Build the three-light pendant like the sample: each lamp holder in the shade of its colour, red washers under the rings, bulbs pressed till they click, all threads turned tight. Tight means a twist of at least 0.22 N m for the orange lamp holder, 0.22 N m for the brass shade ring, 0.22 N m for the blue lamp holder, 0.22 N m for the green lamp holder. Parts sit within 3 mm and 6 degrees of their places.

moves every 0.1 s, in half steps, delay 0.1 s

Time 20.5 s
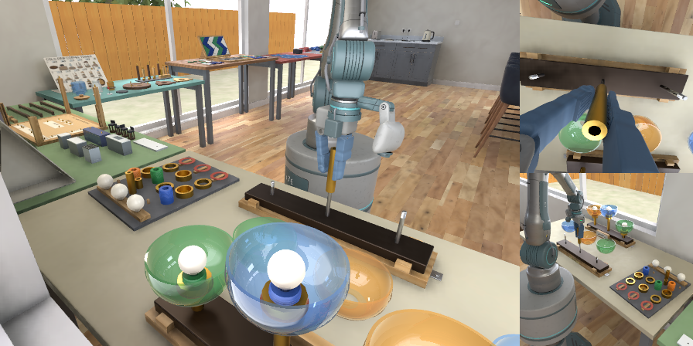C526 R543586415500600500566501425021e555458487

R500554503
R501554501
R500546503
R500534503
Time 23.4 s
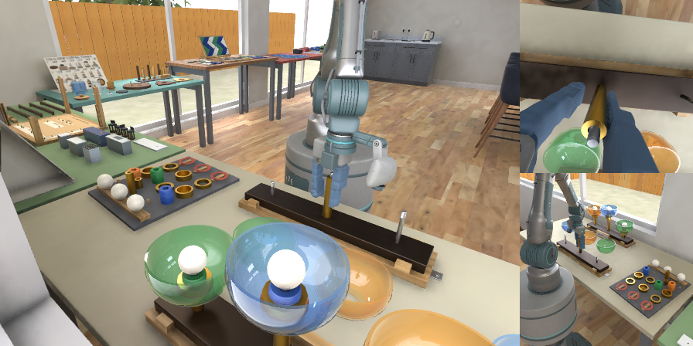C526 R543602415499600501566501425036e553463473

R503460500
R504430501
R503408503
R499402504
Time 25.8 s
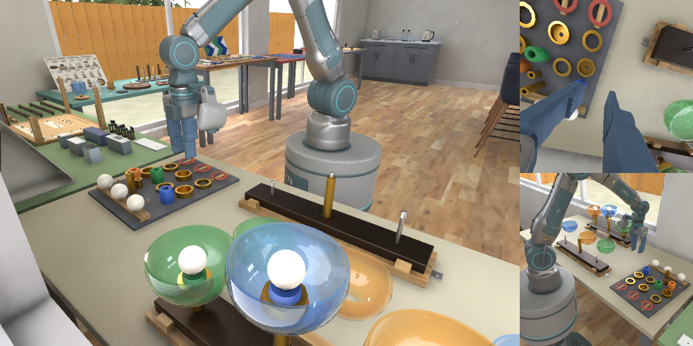C526 R450584444501600500578499437036e519467487

R399522533500494503500
R399524533
R399526533501496501500
R400526532501496501500
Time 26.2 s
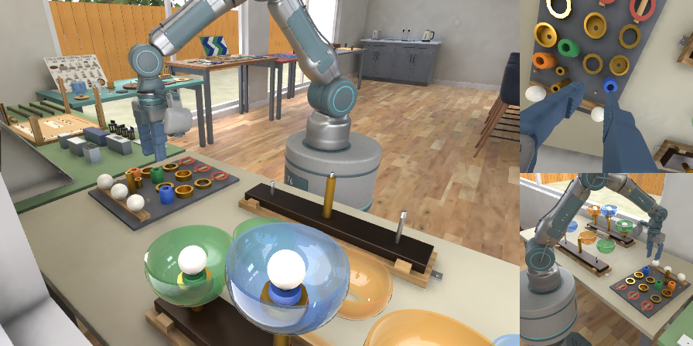C526 R428590450501600500580499440036e504475486

R403524532500496503500
R419524527500496503500
R440524520
R468522511
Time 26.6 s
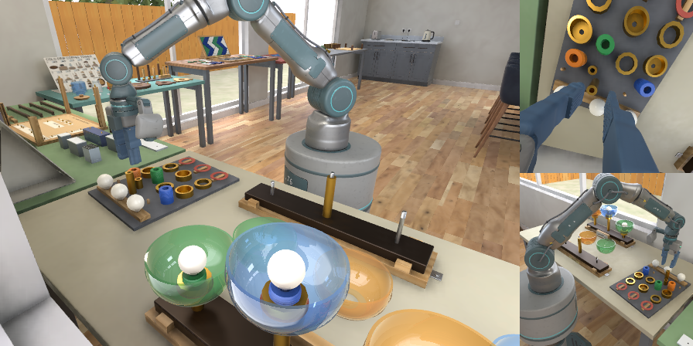C526 R408595456501600500582499443036e489487487

R492518503
R501512499
R501506499
R503504500
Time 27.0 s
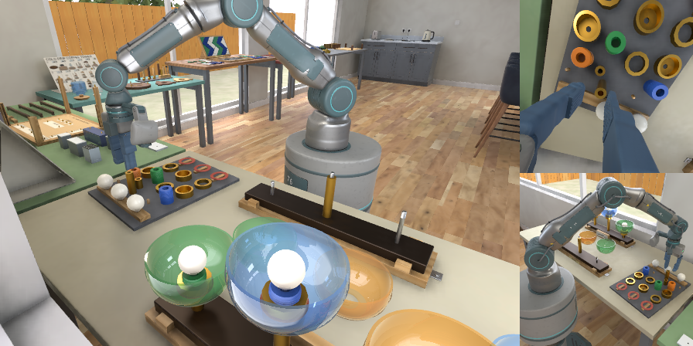C526 R405599457501600500582499443036e486492487

hold
R503498500
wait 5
R503498497
hold
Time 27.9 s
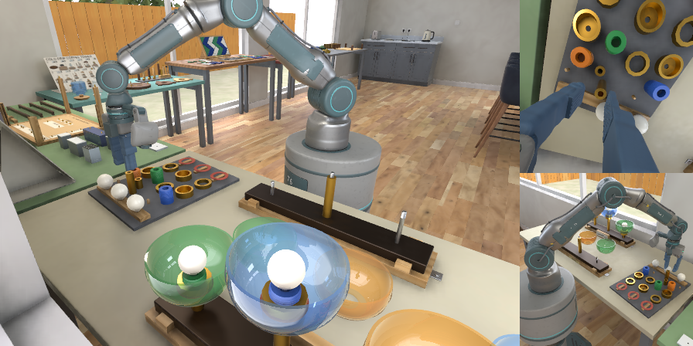C526 R405600457500600500582500443036e485492487

hold
hold
R504518498
R504538498
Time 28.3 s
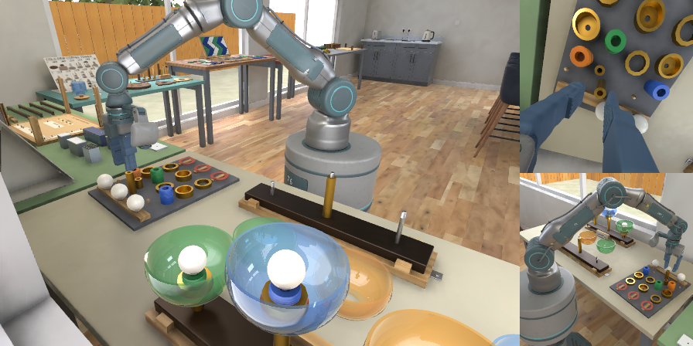C526 R405600457500600500582500443036e485492486

R504550498
R503548500
R503538500
R503524500
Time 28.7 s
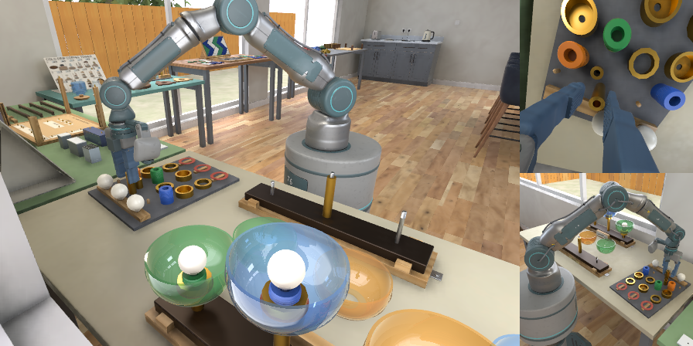C526 R406611457501600500582500443036e483496485

R503512500
R503506500
hold
hold
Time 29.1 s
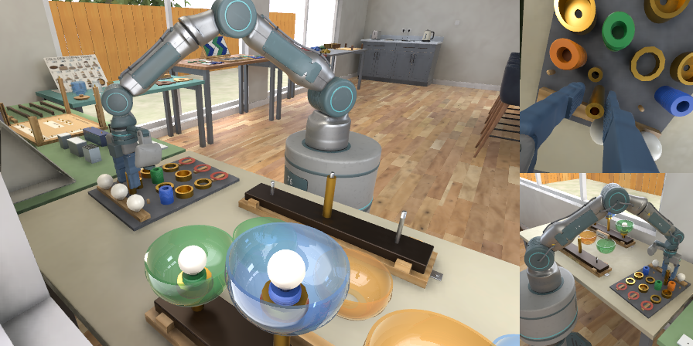C526 R406614456500600500582500443036e481498485

hold
R499500504
R497502506
R499502504
hold
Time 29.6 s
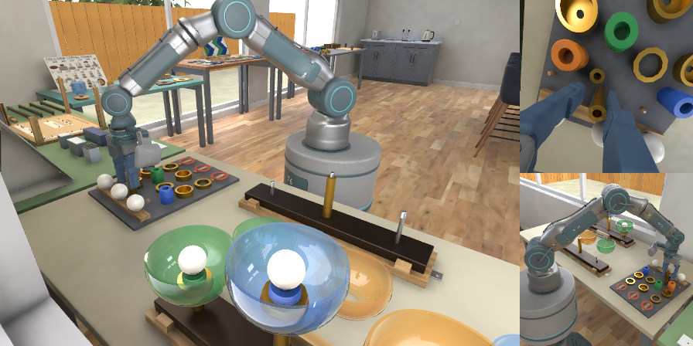C526 R405615457500600500582500443036e481498485

hold
R501496501500500500476
hold
hold
R503498500
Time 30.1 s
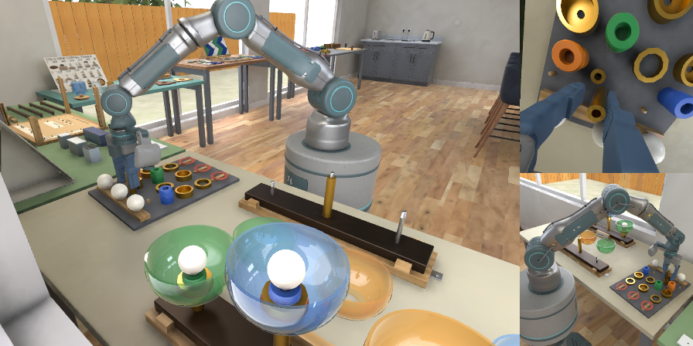C526 R405615457501600500582499443030e481498485

hold
hold
R503496500
R503478500
R506458500
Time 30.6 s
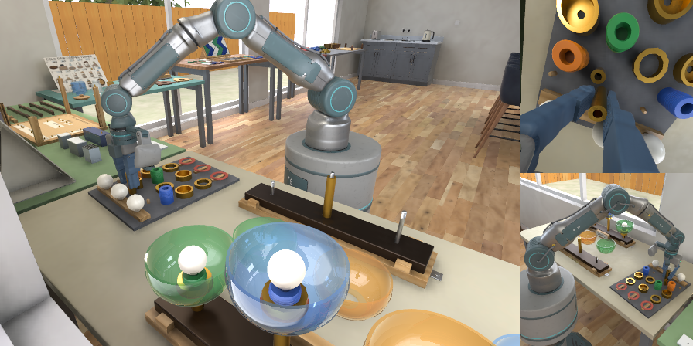C526 R405615457500600500582500443020e481498485

R514448497
R528448488
R556450476
R581456467
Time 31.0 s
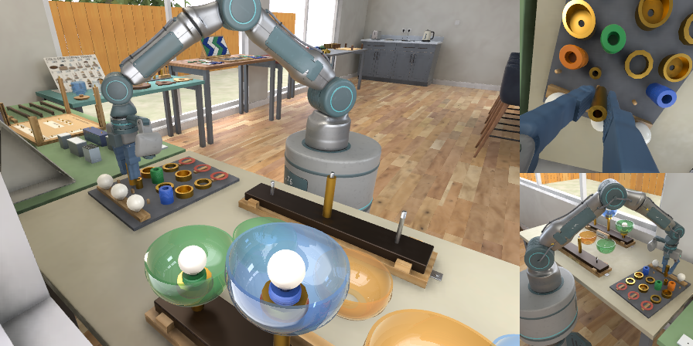C526 R408605456500600500582500443020e485492486

R597460463
R600466460
R600468460
R600470460
